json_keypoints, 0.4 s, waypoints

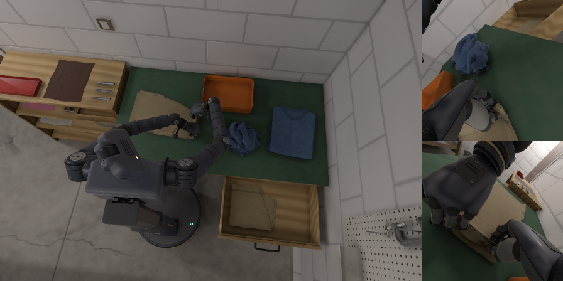R 570 -208 825, 0 3 -100, 4 100 3, 5, tips 16 46 123, 20 66 125, 4 66 125, -13 65 122, -29 67 111. L 436 -200 818, 1 0 -100, 7 100 0, 0, tips 14 -30 123, 21 -44 124, 4 -45 124, -13 -47 122, -28 -49 109. Base. Camera -186 -345 2361, 36 2 -93, 6 -100 0
{"right": {"points": [569.3, -212.1, 944.5, 569.1, -220.5, 824.1, 570.1, -196.0, 824.9], "thumb": [15.8, 46.2, 123.3], "index": [20.5, 65.7, 124.7], "middle": [3.8, 65.9, 125.1], "ring": [-12.9, 65.5, 122.5], "little": [-28.6, 67.4, 110.6]}, "left": {"points": [435.3, -199.3, 937.9, 436.7, -189.5, 817.9, 435.3, -209.5, 817.9], "thumb": [13.8, -30.3, 123.2], "index": [20.7, -44.5, 123.6], "middle": [3.9, -45.3, 124.2], "ring": [-12.8, -46.9, 121.9], "little": [-27.8, -49.3, 108.7]}, "base": [0.0, 0.0, 0.000]}

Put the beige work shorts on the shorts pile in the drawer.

{"right": {"points": [569.8, -221.1, 948.1, 569.3, -248.9, 825.0, 572.5, -171.1, 832.2], "thumb": [14.6, 10.7, 124.1], "index": [20.6, 83.7, 125.3], "middle": [4.1, 82.2, 125.1], "ring": [-12.6, 82.6, 121.6], "little": [-27.7, 84.6, 108.7]}, "left": {"points": [434.6, -199.5, 934.8, 435.7, -190.2, 814.7, 434.3, -210.1, 814.8], "thumb": [20.8, -72.5, 102.0], "index": [17.6, -24.0, 111.5], "middle": [5.5, -35.0, 118.1], "ring": [-12.8, -48.0, 121.6], "little": [-27.7, -49.2, 108.7]}, "base": [-0.5, 0.0, 0.000]}
